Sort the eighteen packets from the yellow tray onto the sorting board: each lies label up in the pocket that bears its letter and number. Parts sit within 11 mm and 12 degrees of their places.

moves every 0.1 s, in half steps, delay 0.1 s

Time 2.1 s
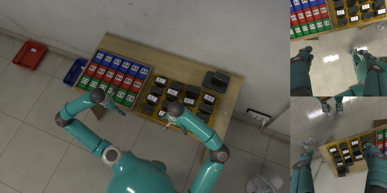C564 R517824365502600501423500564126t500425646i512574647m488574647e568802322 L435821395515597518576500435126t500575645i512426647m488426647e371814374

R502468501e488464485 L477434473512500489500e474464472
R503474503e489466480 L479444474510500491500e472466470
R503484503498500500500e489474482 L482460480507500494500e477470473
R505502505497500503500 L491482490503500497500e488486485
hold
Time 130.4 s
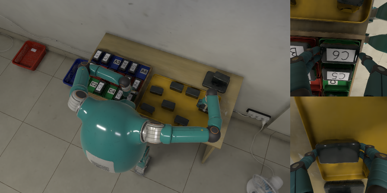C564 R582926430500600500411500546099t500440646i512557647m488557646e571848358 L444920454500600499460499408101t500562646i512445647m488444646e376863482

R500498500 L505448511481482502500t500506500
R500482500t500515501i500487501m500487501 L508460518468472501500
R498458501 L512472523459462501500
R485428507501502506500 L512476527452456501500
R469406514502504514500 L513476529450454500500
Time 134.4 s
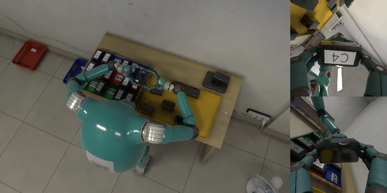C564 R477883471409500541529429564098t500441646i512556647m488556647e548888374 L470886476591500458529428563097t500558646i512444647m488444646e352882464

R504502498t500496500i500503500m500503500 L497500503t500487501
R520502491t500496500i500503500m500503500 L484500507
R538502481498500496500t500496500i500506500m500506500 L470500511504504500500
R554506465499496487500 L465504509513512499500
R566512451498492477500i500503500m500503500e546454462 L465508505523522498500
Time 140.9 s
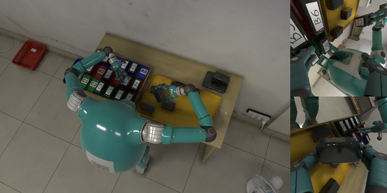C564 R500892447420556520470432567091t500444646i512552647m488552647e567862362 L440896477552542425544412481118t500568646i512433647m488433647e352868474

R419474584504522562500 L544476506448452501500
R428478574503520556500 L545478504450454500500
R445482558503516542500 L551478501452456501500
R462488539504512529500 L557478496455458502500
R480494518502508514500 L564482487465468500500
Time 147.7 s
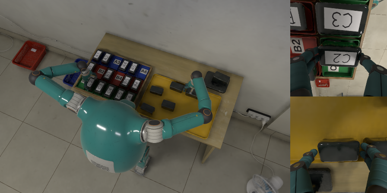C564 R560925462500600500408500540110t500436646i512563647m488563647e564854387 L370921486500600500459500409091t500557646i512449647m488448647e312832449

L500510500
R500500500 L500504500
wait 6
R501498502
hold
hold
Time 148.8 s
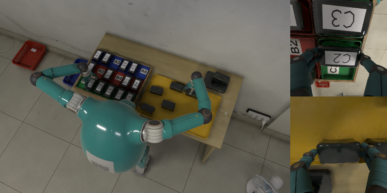C564 R560926462500600500409500540110t500436646i512563647m488563647e564854387 L370922486499600500459499409091t500557646i512449647m488449647e312835449

R498500501
hold
Rt500504500i500497500m500496500 Lt500489501i500508500m500508500
Rt500512500i500489500m500489500 Lt500496500i500503500m500503500
R498502501i500489500m500489500 L497502499t500501500i500499500m500499500
Rt500509500i500489500m500489500 Lt500502500i500498500m500498500
R500502500t500498500i500500501m500499500 L500498500t500503500i500497500m500497500
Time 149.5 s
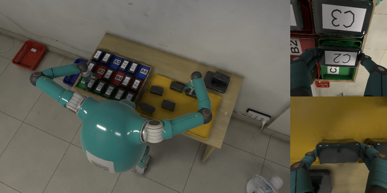C564 R560926462500600500409500540096t500442646i512556647m488556647e564855387 L370923486500600500459500409094t500559646i512448647m488447647e312835449

Rt500504501i500497501m500496501 L502480499t500504500i500496500m500496500
Rt500511502i500493501m500493501 L504460498497498499500t500510500i500487500m500488500
Rt500513501i500491500m500491501 L515450500491492500500i500487500m500487500
R500498500t500515500i500489500m500488500 L529450502481484502500t500505500
R500482500t500514500i500488500 L548460500469472503500
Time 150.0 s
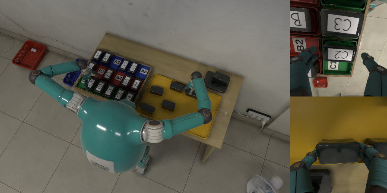C564 R560926462500600500409500540095t500443646i512555647m488555647e564855387 L372914486500600495463496407117t500569646i512435647m488435647e313831450

R498458501 L566472501459462501500
R486426504501504508500 L576476499452456501500
R471406504501508517500t500515501 L581476499449456503500
R446416507501512532500 L581476499449454503500
R423440508501516546500 L580478497449454503500
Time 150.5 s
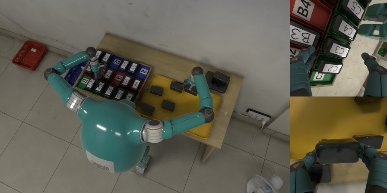C564 R555909462491600501411492544095t500442646i512555647m488554646e566849386 L392906485509589456500456410119t500569646i512433647m488433647e326849464

R402458511501522556500 L580478497448454501500
R390466514502524563500 L580478497448452501500
R386468514503524566500e492538488 L579478495449452503500
R386468514501526567500 L579478495449452503500
R385470512501526567500 L579478495448452501500
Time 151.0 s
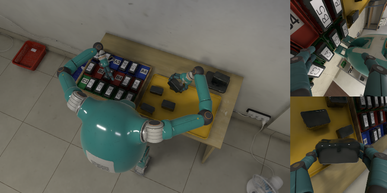C564 R526897466440579510440447560095t500442646i512554647m488554646e565854385 L415899483535560428535420451119t500569646i512433647m488433647e342860472

R385474512503526566500 L578480494448452501500
R383470513503526566500 L578478494448452501500
R385472512503524565500e464582472 L577478492449454503500
R387474511502524563500e453586473 L583478489448452501500
R395476510502522558500e445586474 L589478484450452500500
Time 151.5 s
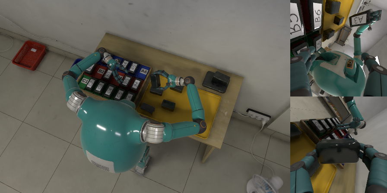C564 R493888469409530529497426567095t500442646i512554647m488554646e558874379 L438893482568524431545412513119t500569646i512433647m488433647e347870470

R417480506502518545500 L601478477451454502500
R445488505501512532500 L610480471455458502500
R471492504501506517500 L597484472466468502500
R489498500501502506500 L573490478477478502500
L540496487487486499500
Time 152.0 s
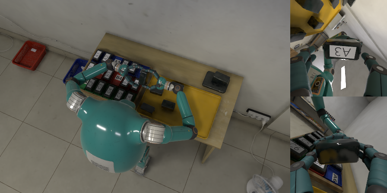C564 R476883471409501541529430565095t500442646i512554647m488554646e546890374 L465887476589502455532427560119t500569646i512433647m488433647e350882463

L515500493
hold
hold
hold
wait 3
L503500503497500497500t500495500i500504500m500504500
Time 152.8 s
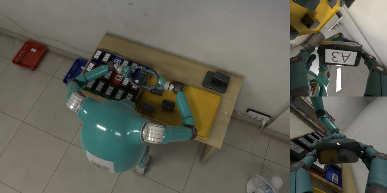C564 R476883471409500541529430565095t500442646i512554647m488554646e546890374 L469887475591500459529429564119t500569646i512433647m488433647e352884462

L504500505495500494500t500488500i500511500m500512500
L503500503496500495500t500488500i500511500
Lt500491500i500511500m500511500
Lt500495500i500511500m500499500
Lt500505500i500501500m500502500
Lt500499502i500503501m500506501
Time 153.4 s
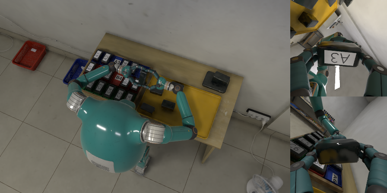C564 R476883471409500541529430565094t500442646i512554647m488554646e546890374 L470887476591496459527430566098t500558646i512445647m488441646e353885461

Lt500492502i500507501m500511501
Rt500511501i500492501m500492501 Lt500489502i500510501m500512501
Rt500503500i500497500m500497500 Lt500487500i500513500m500515500
Rt500499500i500501500m500501500 Lm500515501
Rt500497500i500502500m500502500
R503500497t500496500i500503500m500503500 L496498502i500511500
R519502489t500494500i500504500m500504500 L484500509502500499500
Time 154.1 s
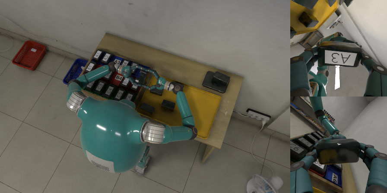C564 R476883471409500541529430565096t500443646i512557647m488556646e546890374 L470887475591497459527430566097t500558646i512446647m488442646e353885461

R536502482501500497500t500493500i500507500m500508500 L471502517504504500500i500512500m500510500
R550506474501496487500t500495500m500506500 L468506525513512501500t500487501
R554512469500490476500t500498500i500503500m500503500 L470508531523520498500
R549522467498484461500 L466510541536532497500
R542528466497480449500e554426504 L461514550547540497500
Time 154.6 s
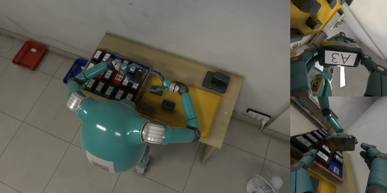C564 R486884465408509538520427566112t500435646i512564647m488564646e551886369 L463888481587501451533424556095t500559646i512447647m488446647e353882464

R538532463497476440500e554418509 L459514555551544497500
R539536459497474435500e545420513 L458514558554546498500
R540538458497474434500 L457516556555548500500
R540536458497476435500 L457514556554546498500
R539538459497476435500 L457516556554546498500
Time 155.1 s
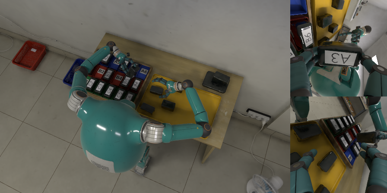C564 R498895455422559518464433565111t500435646i512563647m488564646e564866372 L450892495561529426543410500095t500558646i512446647m488446646e370868479

R537538460497474434500 L458514554555548500500
R537536460497474434500 L457512552555548500500
R536538458497474435500 L457514552554548498500e524438520
R531536462497476440500 L456516553554548498500e505446515
R527530468497480449500 L454516553554546498500e486460508
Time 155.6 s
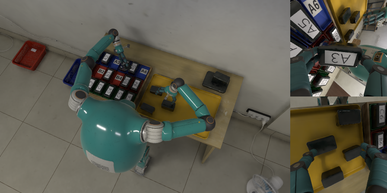C564 R510907443469595503419472551111t500435646i512563647m488564646e567854377 L437897510528565430527424440095t500558646i512446647m488446646e383851487

R519520478499486463500 L455514551556546497500e469472503
R511514486501492478500 L455514551554546498500e456478500
R505508491500496489500 L456516548551546497500
L455518546551546497500
L457514546551544497500
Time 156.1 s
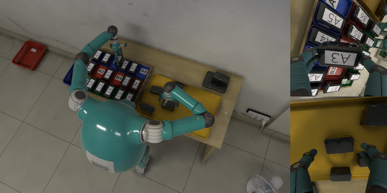C564 R515913437500600500409500541111t500435646i512563647m488564646e567853381 L424902525505593464490464407095t500559646i512446647m488446646e374843488

L461514539545538498500
L471510528531528497500
L482506519521518497500
L491504510511508500500
hold
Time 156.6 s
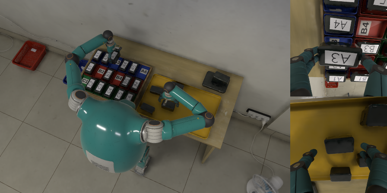C564 R515912437500600500409500541111t500435646i512563647m488564646e567853381 L414905535501600498459499409095t500559646i512447647m488446646e360841485

hold
hold
hold
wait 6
R501512502500496500500 L499512498
R500526504499494498500 L499530498
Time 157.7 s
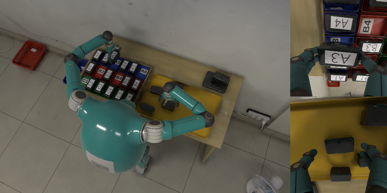C564 R515912437500600500409500541111t500435646i512563647m488564646e567853381 L414905536500600500459500409095t500559646i512447647m488446646e359841485

R497546503499494498500 L499556498
R499558503 L499572498500498500500
R501548502 L499568498
R500532500 L500552500
R500516500 L501532502
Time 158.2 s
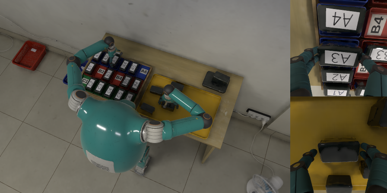C564 R515925438500600500407500538111t500435646i512563647m488564646e565859382 L413921535500600500459500409095t500559646i512447647m488446646e361848484

L500516500
hold
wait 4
Rt500509500i500492500m500491500 Lt500493501i500506501m500505501
R502500504t500512500i500488500m500487500 Lt500501500i500501500m500501500
Rt500511500i500488500m500487500 Lt500502500i500498500m500498500
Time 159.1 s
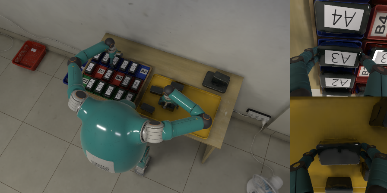C564 R515926438500600500407500538108t500436646i512562647m488562646e564860381 L414924535500600500459500409096t500559646i512447647m488446646e362850484

R499498503t500507500i500488500m500488500 L500500500t500503500i500497500m500497500
Rt500496500i500499500m500498500 L499482498t500503500i500496500m500496500
Rt500502501i500497501m500496501 L501460497498498501500t500506500i500492500m500492500
Rt500510502i500495501m500494501 L508448492492492501500t500506500i500490500m500490500
R500498500t500513502i500492501m500493501 L514448483481484502500
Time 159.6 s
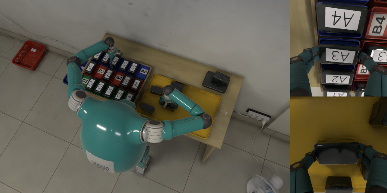C564 R515926438500600500407501538093t500441646i512552647m488552646e564860382 L414920535500600500460500408106t500564646i512442647m488441646e361848484

R500482500t500514501i500487500m500488500 L525458473468472501500m500496500
R499460503500500504500t500514500m500487500 L534470463457462502500
R492442508501504513500 L540474456452456501500t500499500
R485434515501510522500 L539476454451454502500
R473442527499516538500 L539476454448454501500
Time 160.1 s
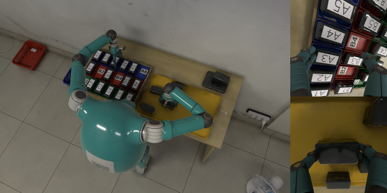C564 R514918439496600500408496539090t500444646i512552647m488551647e565856382 L421909526504595469488469406118t500568646i512434647m488433646e372846487

R462454537500520550500 L541476453446454502500
R455460542502524558500 L540478452446454502500
R453460543503526565500 L539478450448454501500
R452460545501526565500 L537476451448454501500
R450460546501526565500 L536476449448454501500
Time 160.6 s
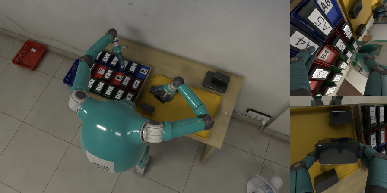C564 R502904449451587506429456555090t500444646i512551647m488551647e566858378 L433902512526570433526428435117t500567646i512434647m488433646e381851487

R448460545503526566500 L538478448448452501500
R449460542503526565500 L536478449446452502500
R447460543501526565500 L535476447446452502500
R447462543501526565500 L537476446446452502500
R450466540503526560500e449572490 L542478442446452502500
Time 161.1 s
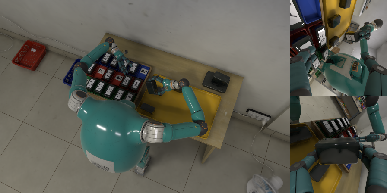C564 R487891462412542524483427566090t500444646i512551647m488551647e558875375 L445895497559534427544410493117t500567646i512434647m488433646e367864481

R456468535502522554500 L549478439446454502500
R468476525501516541500 L563476435450456500500
R477486517501512526500 L575480432454458501500
R489492509501506513500 L569484443463468501500
L555490456475478502500
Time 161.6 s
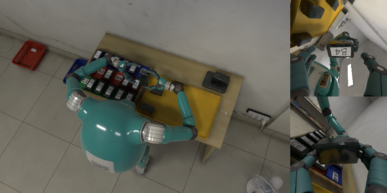C564 R478883470408503540526429565090t500444646i512551647m488551647e546891373 L459889483584507446537420547117t500567646i512434647m488433646e351877468

L532496475487488501500
R499502498500500500500
L502502499500498500500
hold
hold
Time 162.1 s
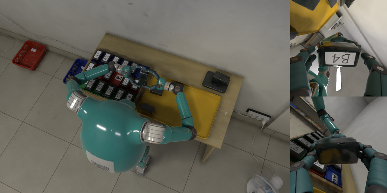C564 R477883471409500541530429564090t500444646i512551647m488551647e545892373 L469886475591500459529429565117t500567646i512434647m488433646e351881465

L500500500
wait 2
L501496497498502501500t500492500i500508500m500509500
L503494497497502503500t500488500i500512500m500513500
Li500512500m500512500
Lt500493500i500512500m500512500
Lt500495500i500499500m500512500
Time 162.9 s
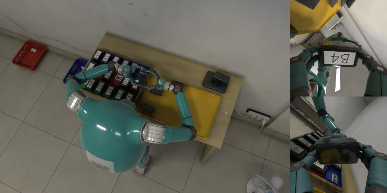C564 R477883471409500541529429564090t500444646i512551647m488551647e545892373 L470886475591501458530431565097t500558646i512443647m488444646e351880465

L500498500t500502500i500501500m500501500
Lt500500501i500505501m500503501
Lt500494502i500510501m500507501
R498500501 Lt500490502i500512501m500511501
hold
Rt500507500i500494500m500494500 Lt500487500i500515500m500514500
R499500498t500499500i500500501m500500501
R501500497t500498500i500501500m500501500
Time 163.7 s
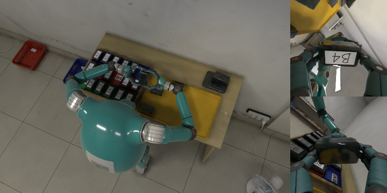C564 R477882471409499542530429564090t500445646i512552647m488551647e545892373 L470886475591501458530430565093t500556647i512445647m488449647e351880465

Rt500496500i500502500m500502500
R509502496t500495500i500503500m500503500 L493500503m500512500
R527502488t500490500i500508500m500509500 L477500512502502499500
R547504483499498492500t500491500i500509500m500510500 L468502516509508500500t500486500m500515499
R559508485499492483500t500495500m500507500 L468506516517516499500
